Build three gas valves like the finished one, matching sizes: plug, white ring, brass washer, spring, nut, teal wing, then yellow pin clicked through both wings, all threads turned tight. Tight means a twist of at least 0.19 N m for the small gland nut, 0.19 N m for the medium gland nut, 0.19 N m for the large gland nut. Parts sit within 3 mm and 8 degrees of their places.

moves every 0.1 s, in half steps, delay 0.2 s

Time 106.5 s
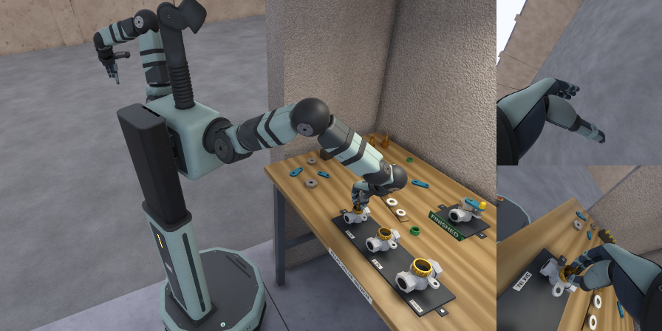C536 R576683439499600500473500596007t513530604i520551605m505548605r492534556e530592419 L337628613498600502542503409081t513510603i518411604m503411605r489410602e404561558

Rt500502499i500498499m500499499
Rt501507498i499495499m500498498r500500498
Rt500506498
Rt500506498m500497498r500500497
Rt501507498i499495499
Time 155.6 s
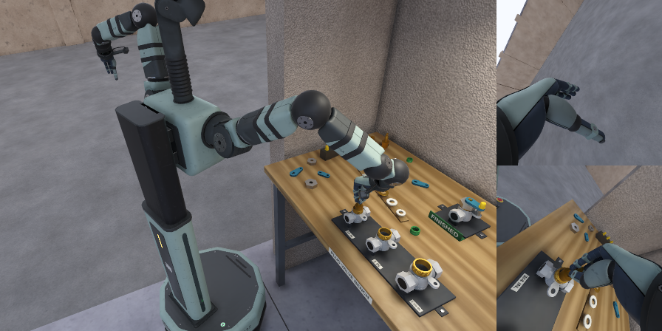C536 R576678439499600500473499596000t514536603i519548607m502542604r491536547e530587419 L337623613498600502542503409081t513510603i518411604m503411605r489410602e404556558

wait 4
Rt501515493i498485494m503494496r500501500
R500496500t500514494i498486494m503494497
R500494500t500513495i498486495m502495497
R498490500t499512495i497486495
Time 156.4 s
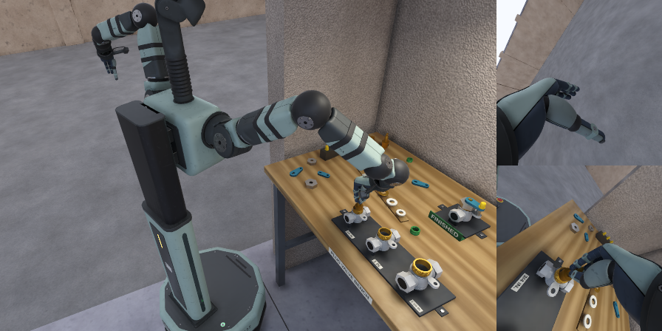C536 R577678439499600500473499596000t516536603i521549607m504542604r491536547e530587419 L337623613498600502542503409081t513510603i518411604m503411605r489410602e404556558

R498488498t496507497i498488496m500499499
R498490498t496508497
Rt496509496
Rt497510496
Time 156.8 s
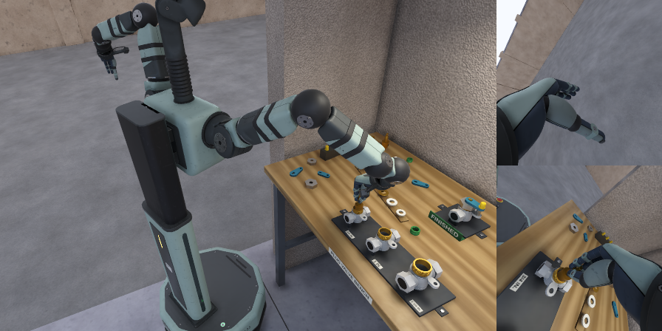C536 R577677439499600500473500596000t517535603i522549607m504541604r491537547e530586419 L337623613498600502542503409081t513510603i518411604m503411605r489410602e404556558

Rt498507498i497490497
hold
hold
Rt498507497
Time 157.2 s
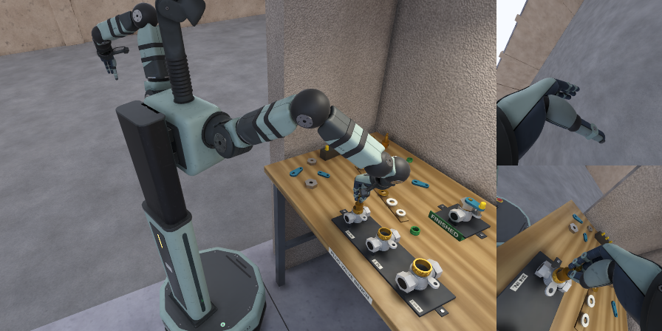C536 R577676439499600500473500596000t515534604i522548607m504543604r491537547e530586419 L337623613498600502542503409081t513510603i518411604m503411605r489410602e404556558

hold
hold
R498486500
R498476502
